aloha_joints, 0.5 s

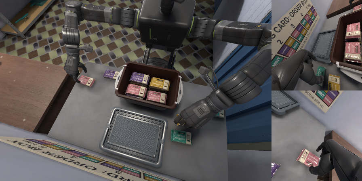R joints 144 82 -112 115 79 -74 40, 509 -390 69, -5 1 -100, 99 -9 -5, 38, tips 15 10 125, 15 83 125, 6 43 74, -10 41 66, -21 39 59. L joints 147 41 -120 84 125 -55 -11, 624 181 154, -1 0 -100, -72 70 0, 38, tips 15 -10 125, 15 -83 126, 7 -44 74, -10 -40 66, -21 -39 60. Torso joints 102. Base. Camera 782 39 666, -40 -15 -90, -27 96 -4
[2.558, 0.721, -2.086, 1.465, 2.177, -0.965, -0.185, 0.40, 0.015, -0.010, 0.125, 0.015, -0.083, 0.126, 0.007, -0.044, 0.074, -0.010, -0.040, 0.066, -0.021, -0.039, 0.060, 2.507, 1.423, -1.948, 2.012, 1.380, -1.289, 0.703, 0.40, 0.015, 0.010, 0.125, 0.015, 0.083, 0.125, 0.006, 0.043, 0.074, -0.010, 0.041, 0.066, -0.021, 0.039, 0.059, 0.102, 0.000, 0.000, 0.000]

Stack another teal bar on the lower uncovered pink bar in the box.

[2.513, 0.649, -2.148, 1.490, 1.621, -0.976, 0.801, 0.39, 0.015, -0.011, 0.125, 0.015, -0.083, 0.126, 0.007, -0.044, 0.073, -0.010, -0.040, 0.066, -0.022, -0.039, 0.059, 2.509, 1.423, -1.947, 2.012, 1.381, -1.291, 0.702, 0.40, 0.015, 0.010, 0.125, 0.015, 0.082, 0.125, 0.006, 0.043, 0.074, -0.010, 0.041, 0.066, -0.021, 0.039, 0.059, 0.101, 0.000, 0.000, 0.000]
